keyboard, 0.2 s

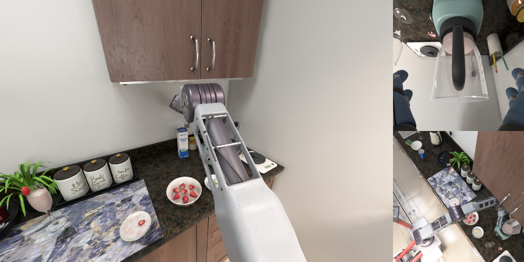R 65 327 850, 66 63 40, -52 0 85, 126, tips 19 -91 136, 18 94 134, -18 92 135, -18 -91 136. Base. Camera 611, 0 40 92, 100 0 0

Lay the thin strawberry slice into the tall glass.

> a33 r2 s19 index 0 -2 1 ring 0 1 0
